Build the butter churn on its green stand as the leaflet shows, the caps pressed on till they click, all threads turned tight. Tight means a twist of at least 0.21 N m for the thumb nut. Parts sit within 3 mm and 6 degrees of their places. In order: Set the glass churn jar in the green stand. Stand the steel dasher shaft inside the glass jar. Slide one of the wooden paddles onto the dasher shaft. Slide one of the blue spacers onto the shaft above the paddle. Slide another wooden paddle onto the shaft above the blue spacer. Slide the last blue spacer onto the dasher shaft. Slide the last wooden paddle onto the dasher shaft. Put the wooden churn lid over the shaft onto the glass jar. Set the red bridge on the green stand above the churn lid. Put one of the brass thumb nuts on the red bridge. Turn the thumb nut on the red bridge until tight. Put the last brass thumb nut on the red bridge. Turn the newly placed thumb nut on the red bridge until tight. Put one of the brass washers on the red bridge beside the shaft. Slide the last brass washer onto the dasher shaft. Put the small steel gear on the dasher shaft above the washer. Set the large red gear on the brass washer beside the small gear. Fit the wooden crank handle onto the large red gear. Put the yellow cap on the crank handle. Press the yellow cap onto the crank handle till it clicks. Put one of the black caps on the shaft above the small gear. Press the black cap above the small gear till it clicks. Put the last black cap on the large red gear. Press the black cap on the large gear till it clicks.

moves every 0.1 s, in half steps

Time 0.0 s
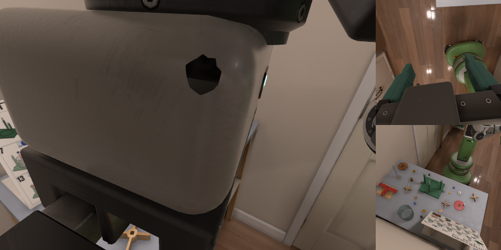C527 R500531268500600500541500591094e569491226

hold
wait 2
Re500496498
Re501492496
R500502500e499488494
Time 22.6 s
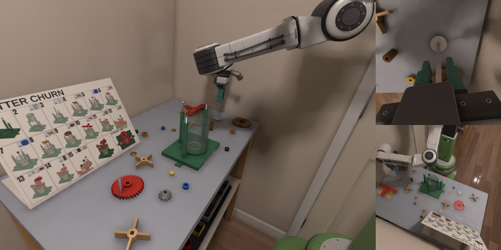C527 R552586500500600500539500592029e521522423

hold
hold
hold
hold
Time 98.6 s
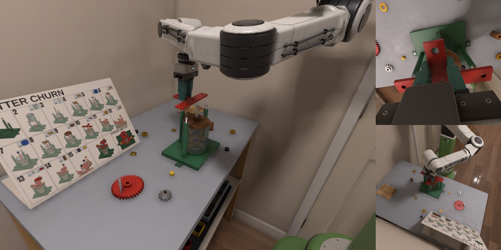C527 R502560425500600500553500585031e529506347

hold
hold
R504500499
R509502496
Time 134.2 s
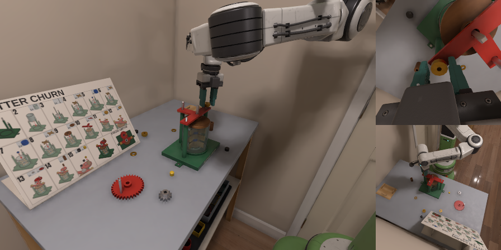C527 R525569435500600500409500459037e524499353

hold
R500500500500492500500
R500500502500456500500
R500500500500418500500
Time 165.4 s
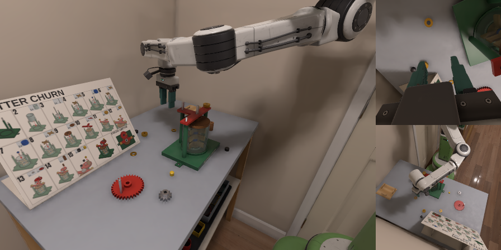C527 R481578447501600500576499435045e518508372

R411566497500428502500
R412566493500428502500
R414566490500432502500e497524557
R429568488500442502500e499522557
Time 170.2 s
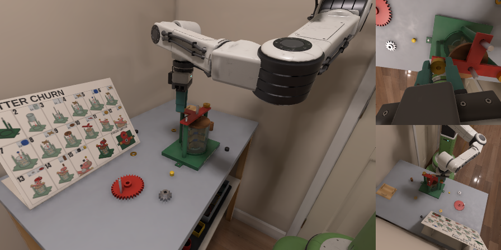C527 R500562402499600500517500599027e543512334

R518500483500482498500
hold
hold
hold
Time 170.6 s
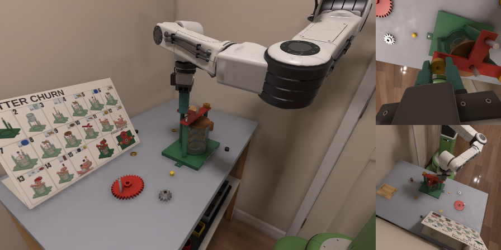C527 R501562401500600500512500599027e545513332

hold
hold
R502502500
R506506499
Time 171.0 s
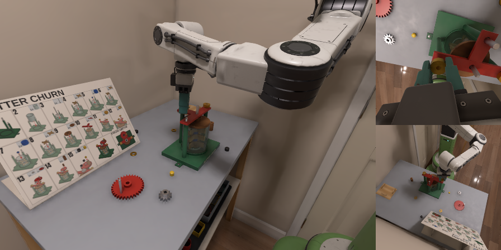C527 R501563401500600500512500599027e545513332

R509508498
R509508498
R508506500
R508506500
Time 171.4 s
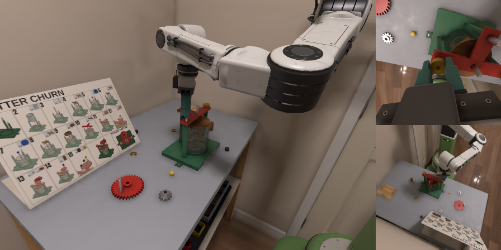C527 R503564401500600500512500599027e547515331

R508508500
R506510499
R502510500
R500510500
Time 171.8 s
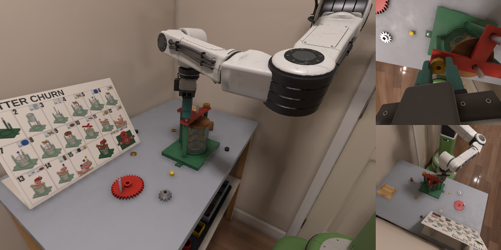C527 R504567401500600500512500599027e548516331

R500510500
R500510500
R500508500
hold
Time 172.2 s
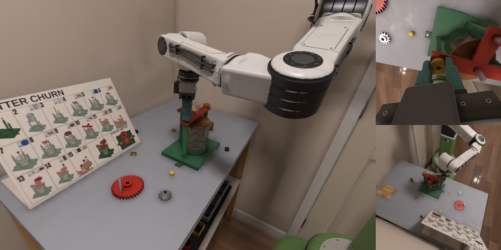C527 R504569401500600500512500599027e548517331

hold
R500500498500546500500
R500500498500590500500e493472493
R500500500500608500500
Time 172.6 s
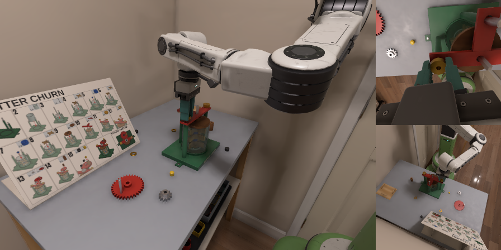C527 R504569401500600500542500591027e548514331

R500500500500610500500
R500500500500612500500e493468495
R500500500500612500500
R500500500500610500500
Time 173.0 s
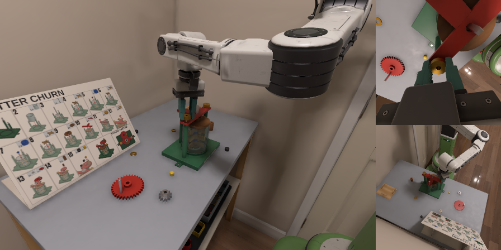C527 R504569401500600500598500522027e546508329

R500500500500610500500e492472498
R500500500500610500500
R500500500500612500500
R500500500500612500500e494476501
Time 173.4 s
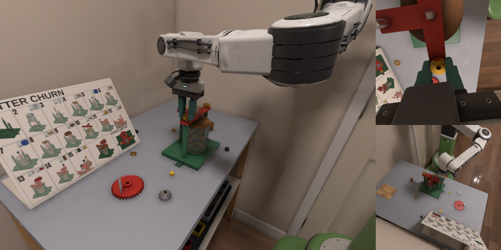C527 R504569401500600500583500444027e545503329

R500500500500610500500
R502500500500610500500
R502500500500610500500e494476501
R502500500500610498500e498496502
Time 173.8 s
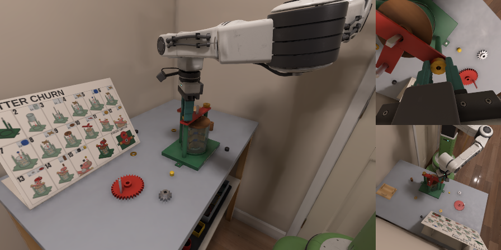C527 R504569401500600500516500401027e544498329

R502500500500610498500e502512500
R502500500500610500500
R502502500500604500510
R502502500500566500500
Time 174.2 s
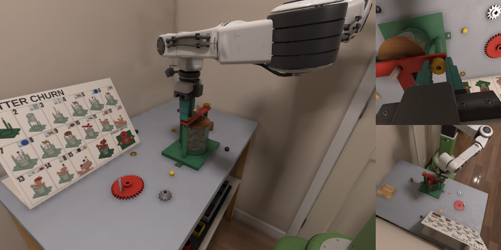C527 R504569401500600500444500417027e544498329

R502500500500524500500
hold
R500500500500492500500
R500500500500456500500
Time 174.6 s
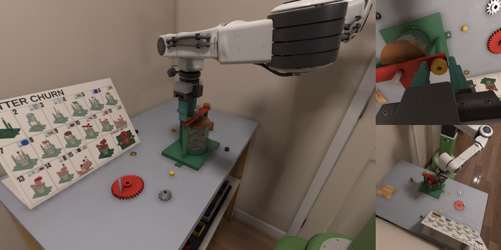C527 R504569401500600500445500416037e543498329

R500498500500418500500
R500498500500398500500
R500500498500394500500e504516501
R500500500500394500500
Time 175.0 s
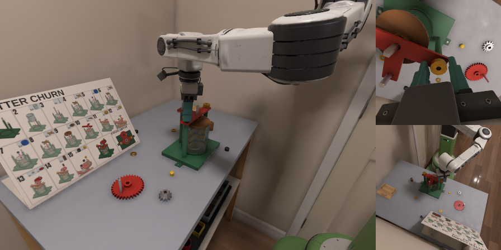C527 R504569401500600501516501401037e545502329

R500500500500394500500
R500500500498392500500
R500500500498392500500e504520503
R500500500500394500500
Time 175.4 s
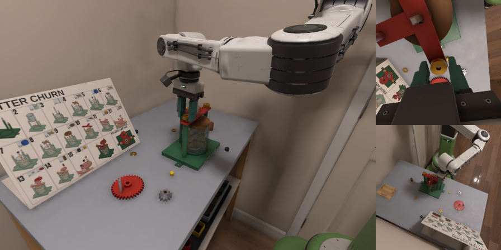C527 R504569401500600500581500442037e546507329

R500500500500394500500
R500498500500394500500
R502498500500394500500e505524505
R500500500500394500500
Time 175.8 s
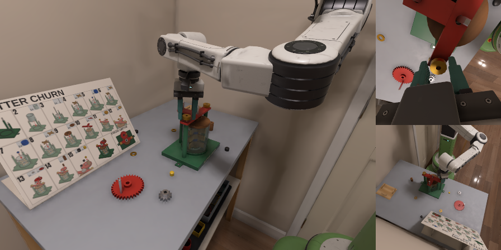C527 R504569401500600501599500516037e547513330

R500500500498394500500
R500500500498394500500
R502500500500394500500e509530508
R502500500500394500500e504510501
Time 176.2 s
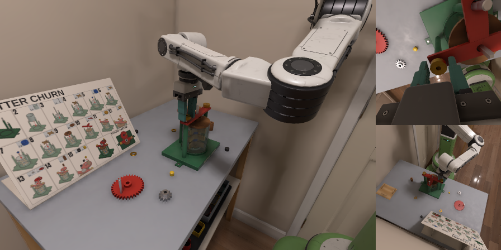C527 R504569401500600501559499581037e549520332

R500500500500394500500e500498500
R500500500500394500500e500502502
R500500500500392500500e498496500
R500498500500392500500
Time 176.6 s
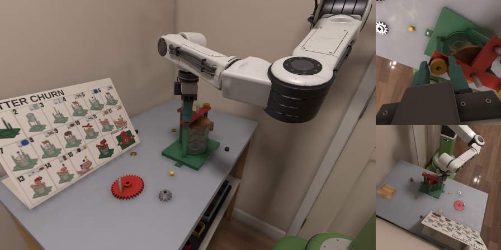C527 R504569401500600500484500599037e549519332

R500498500500394500500e498494500
R502500500500394500500e500498500
R500498498498394500500e500502502
R500500500500394500500e500500500
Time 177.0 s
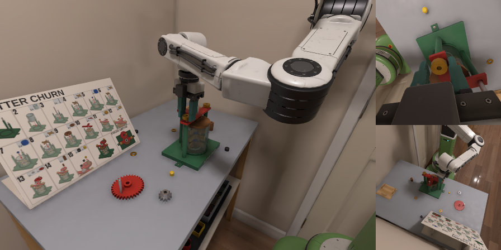C527 R504569401500600500419500559037e549520332

R500500500500394500500e502504500
R500500500500394500500e502504500
R500500500500400500500e500498500
R500498500500436500500
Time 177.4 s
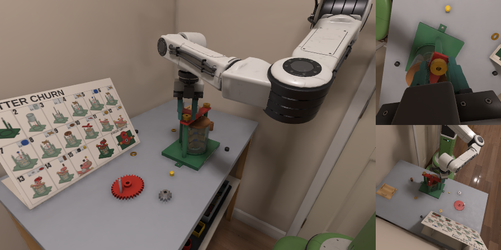C527 R504569401500600500401500490037e549520332

hold
hold
R500500500500500500463
hold
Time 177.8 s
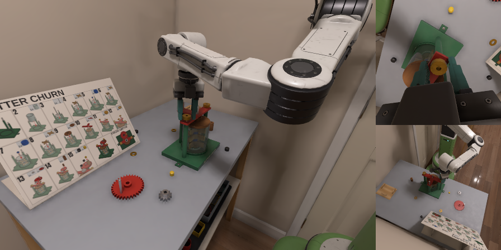C527 R504569401500600500401500485037e549520332

hold
hold
hold
hold
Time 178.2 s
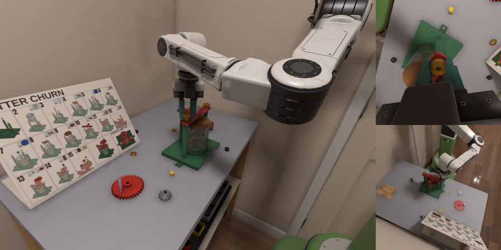C527 R504569401500600500401501485027e549520332

hold
hold
hold
hold
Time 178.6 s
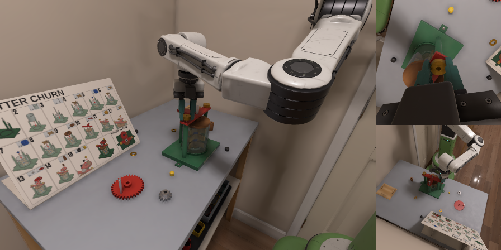C527 R504569401500600500401500485027e549520332

R500498500500544500500
R500500500500588500500e491470492
R500500500500604500500
R502500500500606500500
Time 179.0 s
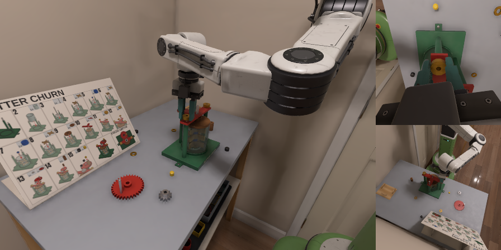C527 R504569401500600500410500544027e548516331

R502500500500606500500e494468491
R502498500500606500500
R502498500500606500500
R502500500500606500500e495472493
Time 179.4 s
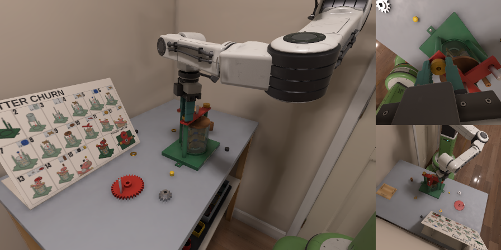C527 R504569401500600500467500594027e546510330

R502500500500606500500
R502500500500608500500
R502500498500608498500e494474497
R502500498500606498500
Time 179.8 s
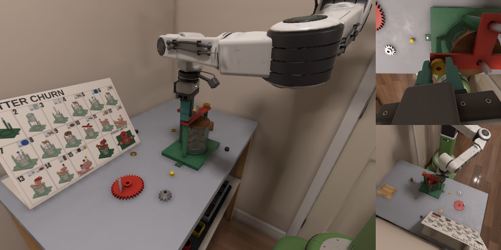C527 R504569401500600500544500590027e545504329

R502500498500606498500
R502498498500606498500e496476497
R502498498500606498500
R502498498500606498500
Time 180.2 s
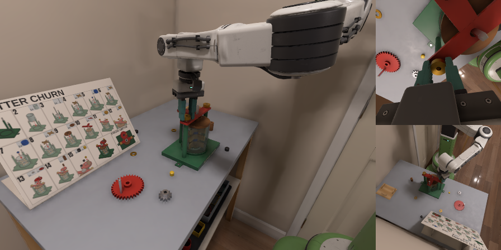C527 R504569401500600500594500533027e544499329

R502500498500606498500e500500500
R502500498500606498500e502510500
R500500498500606498500
R500500498500606498500
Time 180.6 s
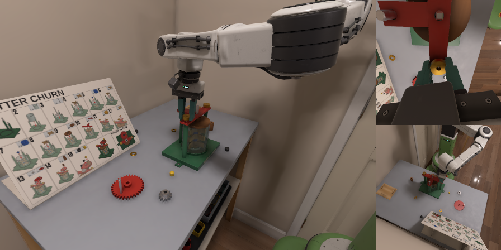C527 R504569401500600500590500457027e544500329

R500500498500606500500
R500500498500606500500e502508500
R500500498500606500500
R500498498500606500500
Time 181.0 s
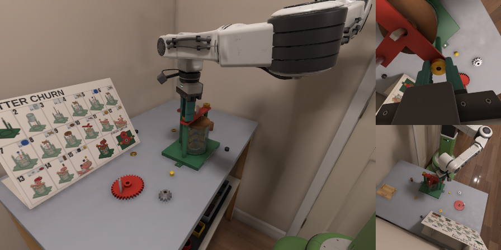C527 R504569401500600501534501406027e544499329

R500498498500606500500
R500500498500606500500e497496504
R500500500500606500500
R500500500500600500510
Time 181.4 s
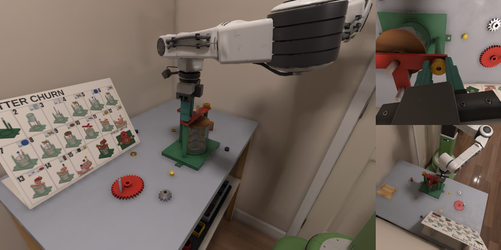C527 R504569401500600500458500409027e543498329

R500498500500564500500
hold
hold
hold
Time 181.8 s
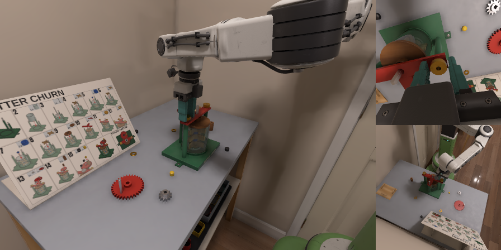C527 R504569401500600500442500419037e543497329

R500500500
R500500500500494500500
R500500500500456500500
R500500500500416500500
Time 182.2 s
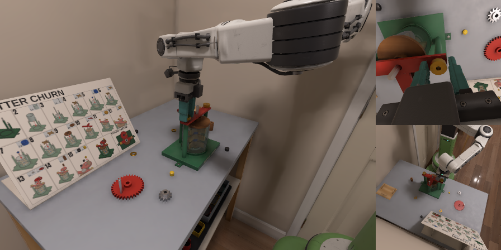C527 R504569401500600501461501408037e543498329

R502500500500398500500
R502500500500394500500e504516501
R500500500498394500500
R500498500498394500500
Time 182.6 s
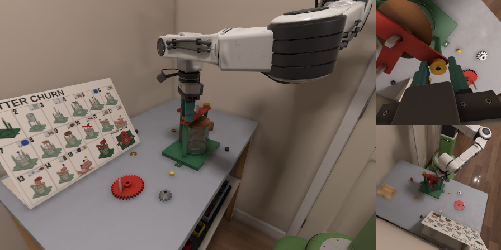C527 R504569401500600500536500407037e544502329

R500498500500394500500
R500500498500394500500
R500500500500394500500e506520499
R500500502500394500500
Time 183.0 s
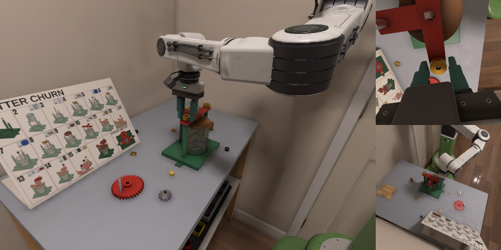C527 R504569401500600501592500460037e546507329

R502500500498394500500
R502500500498392500500
R500498500500392500500e507526503
R500498500500394500500
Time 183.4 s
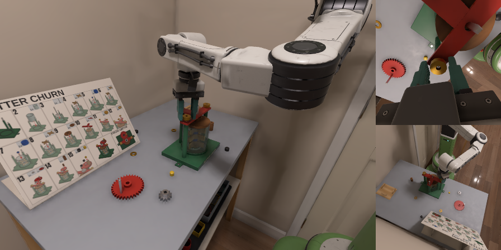C527 R504569401500600501593500537037e547513330

R500500500498394500500
R500500500500394500500
R500500500500394500500e507526507
R502500500500394500500e502508502
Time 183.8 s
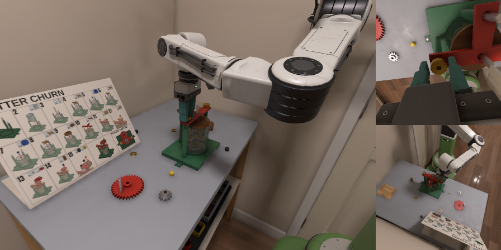C527 R504569401500600501540499592037e549519332

R500500500498394500500e498500502
R500500500498394500500e500504502
R500498500500394500500e500496498
R500500500500394500500
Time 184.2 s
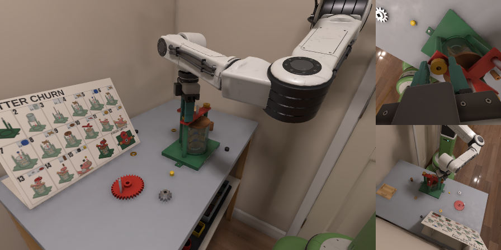C527 R504569401500600500464500593037e549519332

R500500500500394500500e502502498
R502500502500394500500e500496498
R500498500500394502500e500500500
R500500500500392500500e498498502
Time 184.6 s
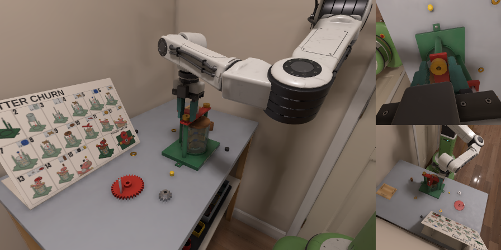C527 R504569401500600500409500540037e549520332

R500500500500392500500
R500498498500400500500e505518507
R502500500500438500500
R500498500500478500500
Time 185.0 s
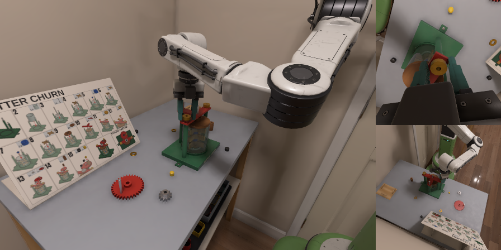C527 R504569401500600500401500484037e550522333

R500500500500496500500
R500500500500500500463
hold
hold
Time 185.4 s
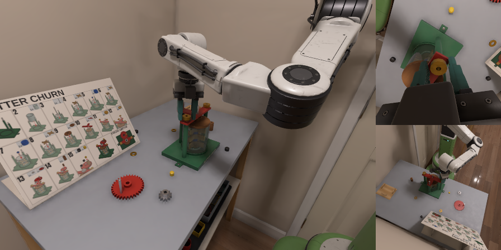C527 R504569401500600500401500484037e550523333

hold
hold
hold
hold
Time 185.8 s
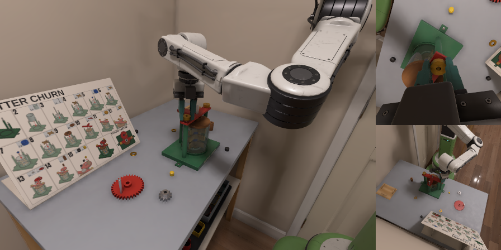C527 R504569401500600500401500484027e550523333

hold
hold
hold
R500498500500544500500
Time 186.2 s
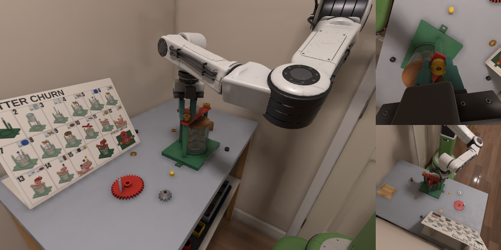C527 R504569401500600500401500487027e550523333

R500500500500588500500e492470490
R500500500500604500500
R502500500500604500500
R502500500500606500500e491466492
